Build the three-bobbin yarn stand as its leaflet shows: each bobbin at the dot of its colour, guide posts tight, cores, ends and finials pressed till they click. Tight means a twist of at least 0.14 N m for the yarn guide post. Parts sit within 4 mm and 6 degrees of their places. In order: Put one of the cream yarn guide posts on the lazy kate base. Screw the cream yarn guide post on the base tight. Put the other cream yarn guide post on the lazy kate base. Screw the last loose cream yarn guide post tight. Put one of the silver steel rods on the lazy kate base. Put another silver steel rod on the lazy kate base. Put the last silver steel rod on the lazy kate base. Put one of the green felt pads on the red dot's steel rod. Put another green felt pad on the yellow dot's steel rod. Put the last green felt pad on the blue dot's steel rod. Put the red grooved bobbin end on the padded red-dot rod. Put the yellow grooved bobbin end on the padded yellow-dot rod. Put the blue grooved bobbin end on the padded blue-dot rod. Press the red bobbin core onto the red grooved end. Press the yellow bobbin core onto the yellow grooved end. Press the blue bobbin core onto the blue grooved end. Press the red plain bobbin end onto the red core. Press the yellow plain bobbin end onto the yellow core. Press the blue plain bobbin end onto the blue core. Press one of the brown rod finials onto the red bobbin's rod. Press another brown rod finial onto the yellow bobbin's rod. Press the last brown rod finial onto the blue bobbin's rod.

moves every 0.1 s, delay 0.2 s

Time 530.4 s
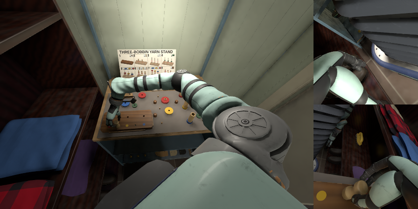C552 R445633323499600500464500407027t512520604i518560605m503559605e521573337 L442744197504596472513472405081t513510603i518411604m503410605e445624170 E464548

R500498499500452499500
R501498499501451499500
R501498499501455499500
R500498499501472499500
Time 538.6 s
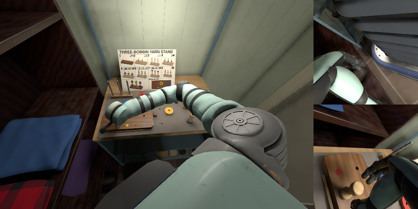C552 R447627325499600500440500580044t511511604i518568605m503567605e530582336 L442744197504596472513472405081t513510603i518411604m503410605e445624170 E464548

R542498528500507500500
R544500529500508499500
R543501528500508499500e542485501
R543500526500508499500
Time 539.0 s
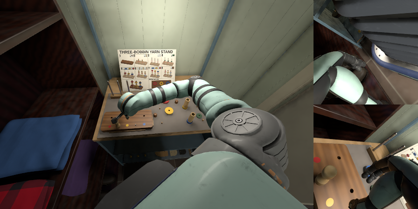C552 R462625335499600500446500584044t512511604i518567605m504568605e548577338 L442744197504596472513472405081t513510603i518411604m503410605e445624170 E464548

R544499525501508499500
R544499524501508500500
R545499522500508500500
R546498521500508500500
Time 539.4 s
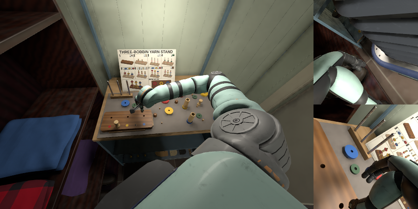C552 R481626347500600500457500590044t512511604i518567605m504568605e567570336 L442744197504596472513472405081t513510603i518411604m503410605e445624170 E464548

R546497521500508499500
R546497520500508499500
R546497519500508500500
R547497517500509500500
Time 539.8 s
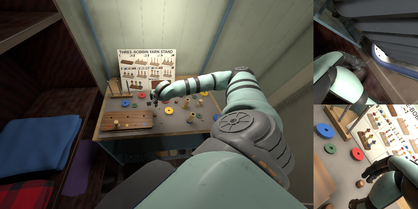C552 R502625356500600500468500595044t512511604i518567605m504568605e583559330 L442744197504596472513472405081t513510603i518411604m503410605e445624170 E464548

R548497515500509500500
R548497514500508499500
R548497513500508499500
R548498512500509500500
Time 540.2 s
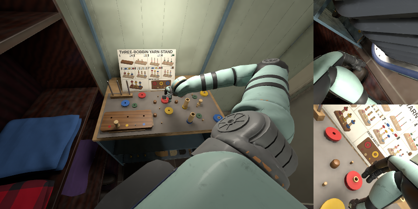C552 R523625364499600500481500598044t512511604i518567605m504568605e593546321 L442744197504596472513472405081t513510603i518411604m503410605e445624170 E464548

R549498511500509500500
R549497510500509499500
R549498506500509499500
R550500504500508499500
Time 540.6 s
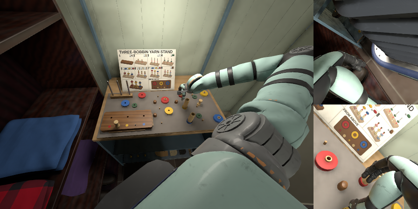C552 R545625369499600500494500600044t512511604i518567605m504568605e597534314 L442744197504596472513472405081t513510603i518411604m503410605e445624170 E464548

R549503502500508500500
R547504500500508500500
R543504499500508499500
R537503499500507499500
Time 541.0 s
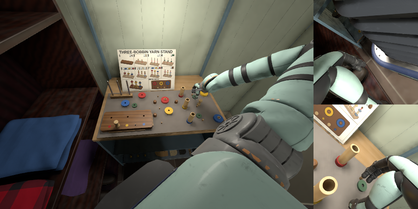C552 R570626371499600500508500600044t512511604i518567605m504568605e598526309 L442744197504596472513472405081t513510603i518411604m503410605e444624170 E464548

R529502500501505499500
R522501500501504500500
R513500499500503500500
hold
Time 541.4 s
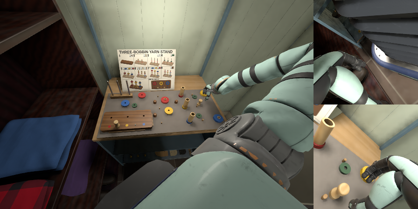C552 R583628371500600500516500599044t512511604i518567605m504568605e598524308 L442743197504596472513472405081t513510603i518411604m503410605e444624170 E464548

hold
hold
hold
hold
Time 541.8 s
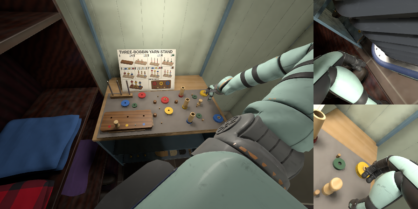C552 R585628371500600500518500598044t512511604i518567605m504568605e598524308 L442743197504596472513472405081t513510603i518411604m503410605e444624170 E464548

R498498500
hold
R498498499
hold
hold
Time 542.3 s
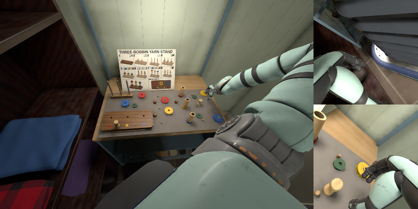C552 R585628371500600500518500598044t512511604i518567605m504568605e598524308 L442743197504596472513472405081t513510603i518411604m503410605e444624170 E464548

R489505501
R480512503
R482516503
R488518501
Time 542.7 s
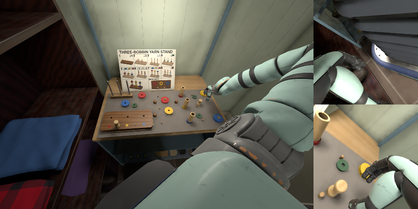C552 R580631372500600500518500598044t512511604i518567605m504568605e598528310 L442744197504596472513472405081t513510603i518411604m503410605e444624170 E464548

R494516500
R498512499
R499505499
hold
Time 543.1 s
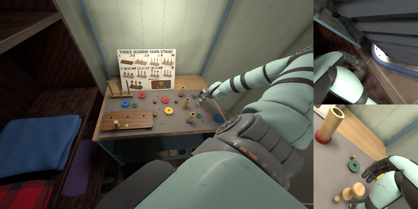C552 R577639372500600500518500598044t512511604i518567605m504568605e599536312 L442743197504596472513472405081t513510603i518411604m503410605e444624170 E464548

hold
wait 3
R500498500
hold
hold
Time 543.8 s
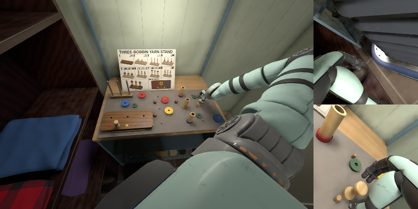C552 R578639372500600500518500598044t512511604i518567605m504568605e599536313 L442743197504596472513472405081t513510603i518411604m503410605e444624170 E464548

hold
Rt501503500i500497500m500497500
Rt501505500i500495500m500495500
hold
Rt500504500i500496500m500495500
Rt500504500i500496500m500495500
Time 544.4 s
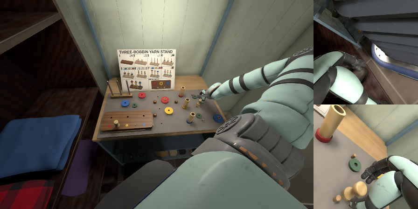C552 R578639372500600500518500598036t513515604i518563605m504564605e599536313 L442743197504596472513472405081t513510603i518411604m503410605e444624170 E464548

Rt500504500i500496500m500495500
Rt500504500i500496500m500495500
Rt500504500i500496500m500495500
Rt500504500i500496500m500495500
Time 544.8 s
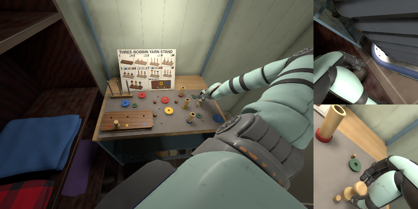C552 R578639372500600500518500598027t513519604i518559605m504558605e599536313 L442743197504596472513472405081t513510603i518411604m503410605e444624170 E464548

Rt500504500i500496500m500495500
Rt500502500i500496500m500495500
Ri499500500m500499500
Rt500508498i499497499m500499499
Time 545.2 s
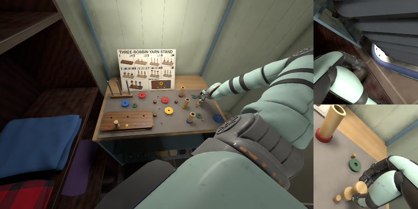C552 R578639372500600500518500598021t513521605i518555605m504553606e599536313 L442743197504596472513472405081t513510603i518411604m503410605e444624170 E464548

Rt501513496i499495498m500498498
Rt501514496i500493498m500496498
Ri500491498m500494498
hold
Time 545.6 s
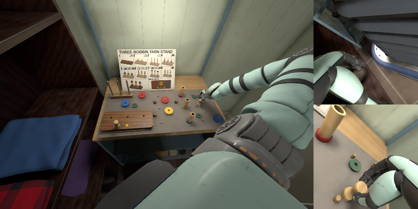C552 R578639372500600500518500598019t513524604i518555605m504554605e599536313 L442743197504596472513472405081t513510603i518411604m503410605e444624170 E464548

hold
hold
R500495499
R499490499500499500500
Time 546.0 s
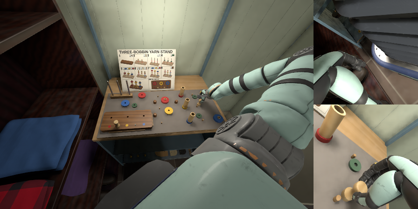C552 R578639372500600500518500598018t513523604i518555605m503553605e599536313 L442743197504596472513472405081t513510603i518411604m503410605e444624170 E464548

R495481501500497500500
R491473503500495500500
R483477506500489500500
R475484510500484500500
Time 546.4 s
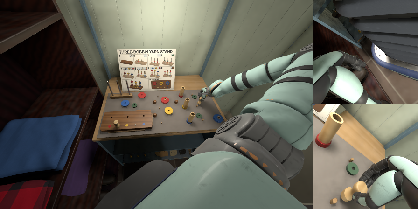C552 R576632373500600500514500599018t513523604i518555605m503553605e598530311 L442743197504596472513472405081t513510603i518411604m503410605e444624170 E464548

R473488512500482500500
R472491511500481500500
R471492511500481500500
R472493510500481500500
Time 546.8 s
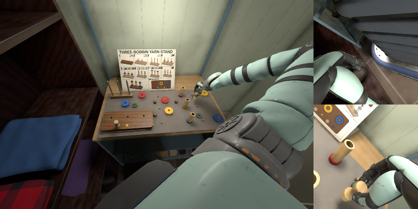C552 R565627378500600500487500599018t513523604i518555605m503553605e598531312 L442743197504596472513472405081t513510603i518411604m503410605e444624170 E464548

R472494509500481500500
R472495508500482500500
R473496505501482500500
R473498502501481500500
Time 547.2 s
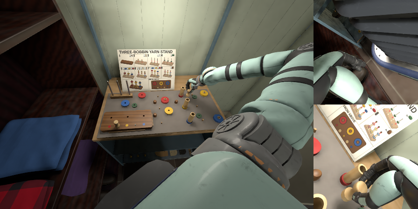C552 R552625382500600500460500591018t513523604i518555605m503553605e597536315 L442743197504596472513472405081t513510603i518411604m503410605e444624170 E464548

R473499500500481500500e493508510
R473499498500481500500e493509510
R473498497500481500500e494510508
R474499496500481500500
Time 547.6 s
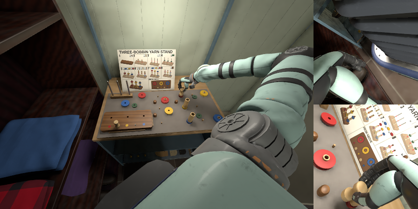C552 R540625383500600500435500576018t513523604i518555605m503553605e595541319 L442744197504596472513472405081t513510603i518411604m503410605e445625171 E464548

R473498495500481500500t500512497
R473498494500481500500
R474499494500481500500
R474499493500481500500
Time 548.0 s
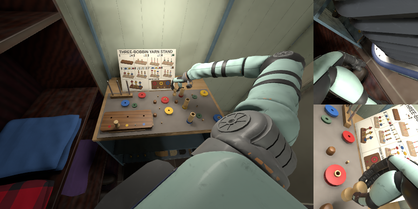C552 R529625381500600500416500554018t513523604i518554605m503553605e592546323 L442743197504596472513472405081t513510603i518411604m503410605e445624170 E464548

R474499491500482501500
R474499490500482501500t500511497i499494498m500496498
R474499488500481500500t499509498i499495498
R473498487501482500500m500496499
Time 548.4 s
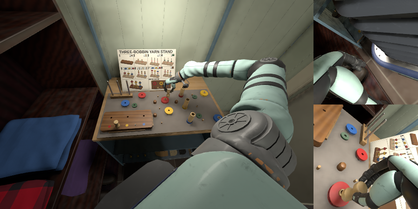C552 R516625377500600500403500524018t513523604i518554605m503553605e587553327 L442743197504596472513472405081t513510603i518411604m503410605e444624170 E464548

R474498486501482500500
R475498484500481500500t501509498
R475499483500481500500
R475499482500482500500
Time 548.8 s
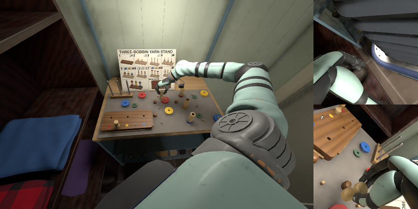C552 R506625372500600500400500499019t512522604i517554605m503553606e582559330 L442743197504596472513472405081t513510603i518411604m503410605e445624170 E464548

R475499480500482500500
R475499479500482500500
R475498477500482500500e481506508
R476498475500481500500e480505508
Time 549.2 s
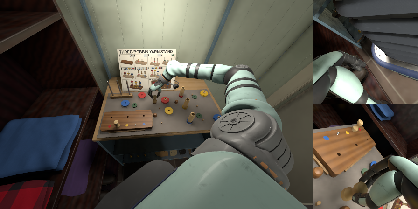C552 R495626364500600500404500471019t512522604i517554605m503553606e574564334 L442743197504596472513472405081t513510603i518411604m503410605e445624170 E464548

R476499474500481500500e479507507
R476500473499482500500
R476498471500482500500
R476498470500482500500
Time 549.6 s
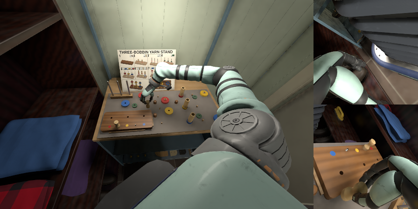C552 R484626353500600500417500444019t512522604i517554605m503553606e565567337 L442744197504596472513472405081t513510603i518411604m503410605e445625171 E464548

R476499470500481500500
R477499470500481500500
R477499470500482500500
R478498471500483500500
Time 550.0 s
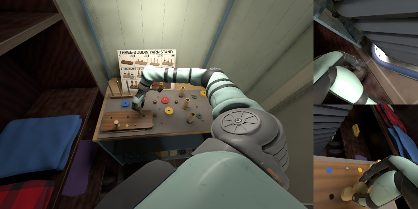C552 R473627340500600500436500423019t512522604i517554605m503553606e554570339 L442744197504596472513472405081t513510603i518411604m503410605e445625171 E464548

R481498475500485500500
R485499479500488500500
R492498488500493500500
R498498496
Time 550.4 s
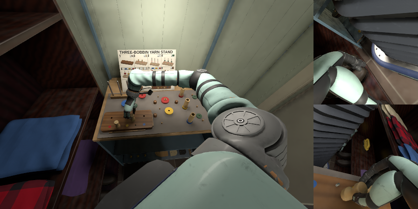C552 R464627328500600500457500410019t512522604i517554605m503553606e543573340 L442744197504596472513472405081t513510603i518411604m503410605e445625171 E464548

hold
hold
hold
hold
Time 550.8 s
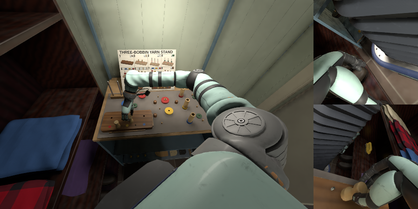C552 R464627328500600500458500409019t512522604i517554605m503553606e541573340 L442744197504596472513472405081t513510603i518411604m503410605e445625171 E464548

R501499499
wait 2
R507499496
R513500493
R513501493
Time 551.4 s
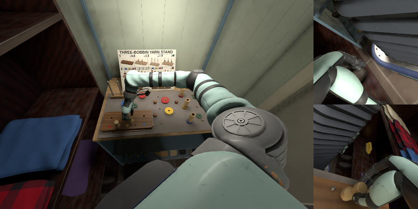C552 R465627328500600500458500409019t512522604i517554605m503553606e543573340 L442744197504596472513472405081t513510603i518411604m503410605e445625171 E464548

R510501494
R506502496
R503503498
R501503499
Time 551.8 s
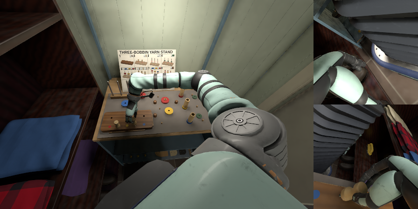C552 R469628326500600500458500409019t512522604i517554605m503553606e547573340 L442744197504596472513472405081t513510603i518411604m503410605e445625171 E464548

R501504499
R501504499
R500504499
R500503499
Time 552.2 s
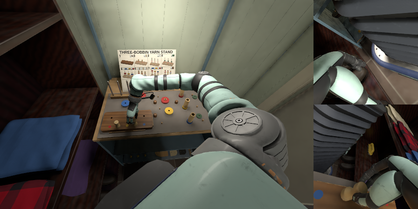C552 R469631325500600500458500409019t512522604i517554605m503553606e547575339 L442744197504596472513472405081t513510603i518411604m503410605e445625171 E464548

R500502499
R501501499
R500500499t499511498i500495499m501495498
Rt500512497i500494498m501495497
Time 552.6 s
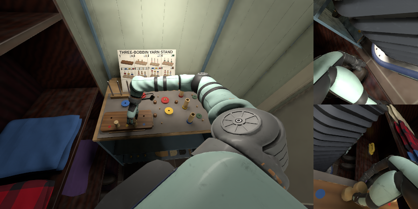C552 R469632326500600500458500409019t513522604i517554605m503553605e547576339 L442744197504596472513472405081t513510603i518411604m503410605e445625171 E464548

Rt500514496i500493498
R500500499500501500500
R500499500500508500500e506497501
R500499500500517500500
R500500500500532500500
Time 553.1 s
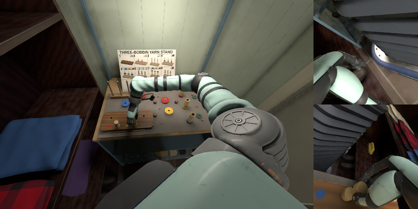C552 R469632325500600500453500412018t512523604i518554605m504553605e548575339 L442744197504596472513472405081t513510603i518411604m503410605e445624171 E464548

R500500501500545500500
R501500501500550500500
R502500501500552500500
R502500501500551500500e519508492
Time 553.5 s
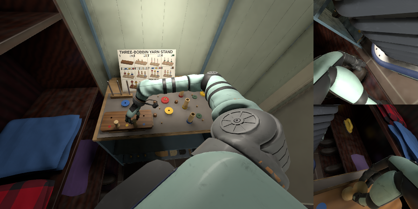C552 R469632326501600500411501455018t512523604i518554605m504554605e559572338 L442744198504596472513472405081t513510603i518411604m503410605e445624171 E464548

R502500500500551501500t501511497m500493498
R502500501501552501500
R502500501501552501500
R502500501501553501500
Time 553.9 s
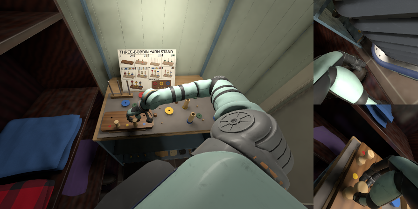C552 R470632326501600499405501531018t512524604i518555605m504554605e564580334 L442744197504596472513472405081t513510603i518411604m503410605e445624170 E464548

R502500501501553500500
R502500500501552499500
R502500500501548499500
R502499500502529500500
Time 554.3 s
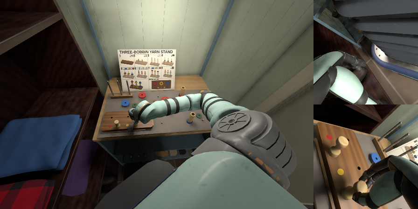C552 R470632326500600499456501590018t513524604i518555605m503553605e552597327 L442744197504596472513472405081t513510603i518411604m503410605e445624171 E464548

R502499500502510500500
R502499500
hold
Rt500509498i499493499m500497499
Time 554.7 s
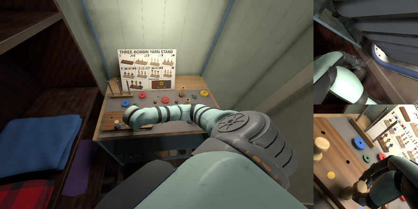C552 R470632326499600500481500598018t513523604i518555605m503552605e546604322 L442744197504596472513472405081t513510603i518411604m503410605e445624170 E464548

R500499499500499499500t500503500i500498500m500499500
R499498499500498499500t500499500i500501500m500501500
R500498499500498500500t500499500m500501500
R500498499500498501500t500498500i500502500m500502500
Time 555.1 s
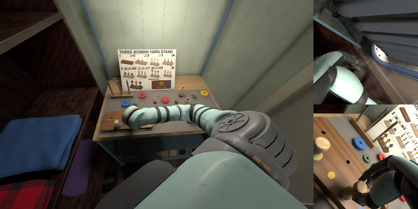C552 R470632326500600500479500598020t513522604i519556605m503553605e545604322 L442744197504596472513472405081t513510603i518411604m503410605e445624170 E464548

R500498499500498500500t500498500i500502500m500502500
R500499499500497500500
R500499499500492500500
R500498499500484500500i500499500
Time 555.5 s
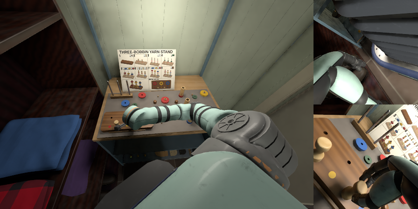C552 R470632326500600500476500597024t513520604i519558605m503556605e546603323 L442744197504596472513472405081t513510603i518411604m503410605e445624170 E464548

R501498500500470500500
R501499500499457500500
R501498500499451500500
R501498499499450501500i500501500m500502500e529460514
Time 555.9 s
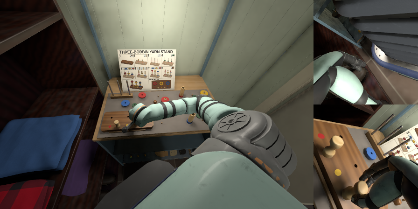C552 R470632325501600500437500578024t513520604i519557605m503556605e556592329 L442744197504596472513472405081t513510603i518411604m503410605e445624170 E464548

R500498499499450501500
R500498499499450501500
R500498500499450501500
R500498501499451501500
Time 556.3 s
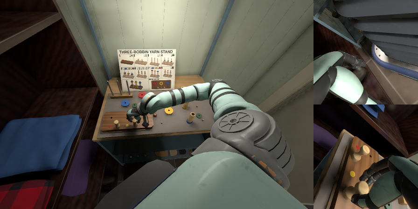C552 R470632325501600501401501511026t513520604i519558605m503558605e564576335 L442743197504596472513472405081t513510603i518411604m503410605e445624170 E464548

R500497502499451500500i499500500m500501500
R499497501499451500500
R499498499498450500500i499501500
R499498498499450500500
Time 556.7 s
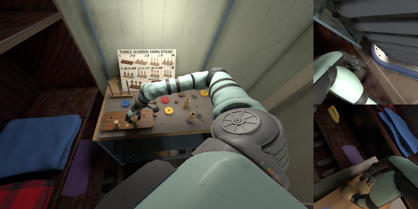C552 R470632326500600501426501433026t513520604i518559605m503559605e557569339 L442743197504596472513472405081t513510603i518411604m503410605e445624170 E464548

R499497498499450500500
R500498498499450499500
R500498498500450499500
R500498498501450499500
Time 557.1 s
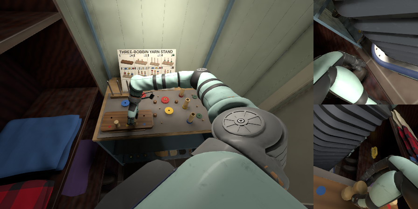C552 R470632325499600499493499400027t513520604i517559605m503559605e541572340 L442744197504596472513472405081t513510603i518411604m503410605e445624170 E464548

R500498498501450499500
R500498499501453499500
R500498499500471499500
R500498499500490499500
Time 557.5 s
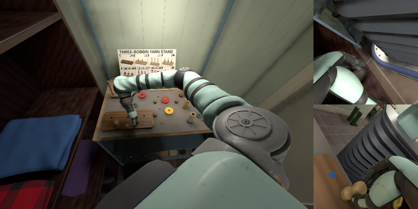C552 R470632325499600500554500416027t513520604i517559605m503559605e524570339 L443744197504596472513472405081t513510603i518411604m503410605e445624170 E464548

hold
hold
hold
R501499499500501500500t500503500i500497500m500497500
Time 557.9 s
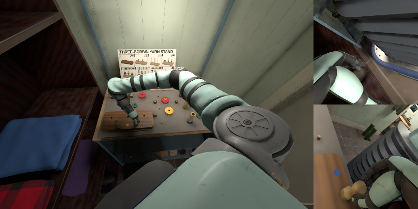C552 R470632325500600499562499421027t513520604i517559605m503559605e522570339 L442743197504596472513472405081t513510603i518411604m503410605e445624170 E464548

R501499499500502500500t500505500i500495500m500495500
R501499499501503500500i500495500m500495500
R501499499501505500500t500503499i500498499m500499499
R501498499500512500500t501514496i500492497m500497498
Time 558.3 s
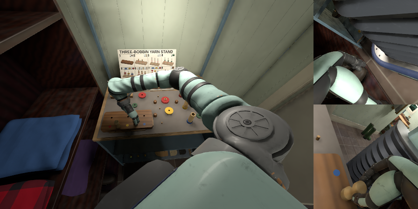C552 R470632325500600500559500420021t513522605i517556606m503555605e523570339 L443744197504596472513472405081t513510603i518411604m503410605e445624170 E464548

R501498499499521500500t503525491i500485495m501494497
R501499499500533500500t504529488i499483494m501493497
R501498499500544500500
R502498499500548501500t505528488i499481493m500493497
